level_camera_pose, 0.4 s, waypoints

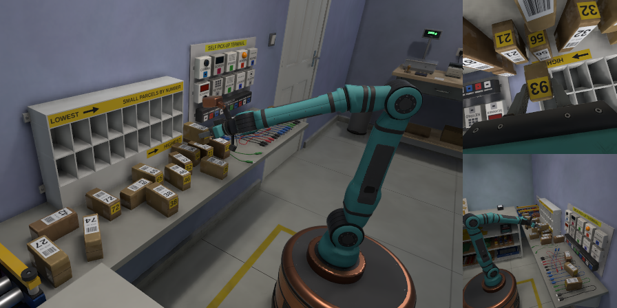R -63 566 1273, -73 48 49, -56 0 -83, 43. Base. Camera 728, 4 46 89, 100 -9 0
R484641568427548549444500417043 B500500500

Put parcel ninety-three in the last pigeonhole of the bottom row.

R468642579427548549444500417039
